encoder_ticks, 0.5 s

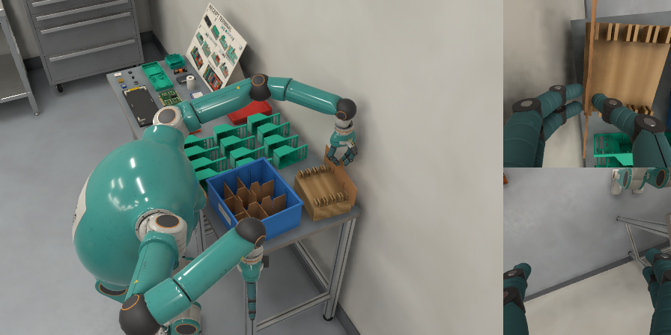R joints 106 124 -55 129 124 -100 -53, 299 -381 1042, -1 0 -100, 0 100 0, 126, tips 0 -75 146, 12 74 147, -12 74 147. L joints 127 46 -96 55 109 -85 49, 665 168 956, 7 2 -100, -97 -25 -7, 9, tips 0 14 145, 12 -13 146, -12 -13 146. Torso joints 395. Base. Camera 243 -1112 2201, 6 71 -70, 100 -8 0
3251,3463,1427,3521,3456,908,1445,126,0,-75,146,12,74,147,-12,74,147,3491,2576,961,2677,3286,1077,2600,9,0,14,145,12,-13,146,-12,-13,146,395,0,0,2048

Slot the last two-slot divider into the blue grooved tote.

3252,3463,1429,3520,3457,906,1445,126,0,-75,146,12,74,147,-12,74,147,3488,2577,958,2681,3285,1084,2602,3,0,10,145,12,-9,146,-12,-8,146,394,0,0,2048
